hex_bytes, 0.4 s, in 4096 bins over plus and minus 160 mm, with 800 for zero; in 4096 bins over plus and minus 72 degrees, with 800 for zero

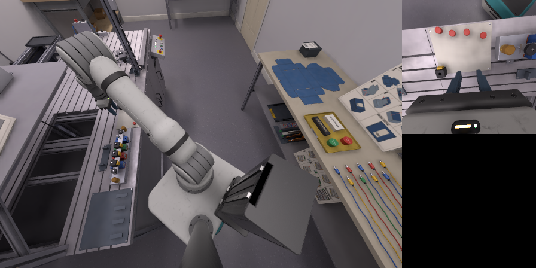R -522 645 519, 0 100 -1, 13 -1 -99, 35. Base. Camera 734, 0 87 49, 100 0 0

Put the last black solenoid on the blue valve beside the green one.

747446936800800800AE8800800800
